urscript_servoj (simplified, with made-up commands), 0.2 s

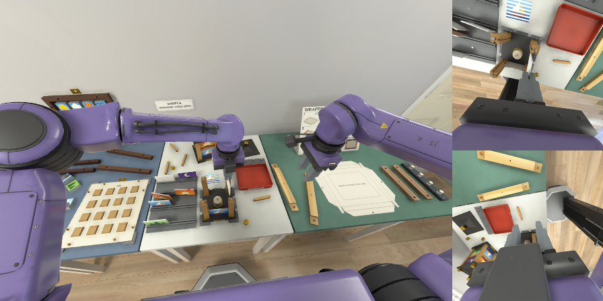R joints 154 76 44 130 72 116 -80, 370 -291 302, 0 0 -100, -100 -1 0, 34. L joints 121 7 67 95 -34 -85 -76, 426 -49 242, -1 1 -100, 5 -100 -1, 2. Torso joints 786. Base. Camera 129 -10 701, 67 -8 -74, -11 -99 0
right: servoj([2.6801, 1.3207, 0.7706, 2.2645, 1.2530, 2.0253, -1.4032])
right: rq_move(163)
left: servoj([2.1164, 0.1306, 1.1675, 1.6613, -0.5956, -1.4873, -1.3303])
left: rq_move(251)
set_torso([0.786])
set_base([0.000, 0.000, 0.0000])

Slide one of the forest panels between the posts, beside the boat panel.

right: servoj([2.6791, 1.3202, 0.7712, 2.2646, 1.2545, 2.0239, -1.4020])
left: servoj([2.0805, 0.1078, 1.1748, 1.6362, -0.6222, -1.4789, -1.3888])
left: rq_move(255)
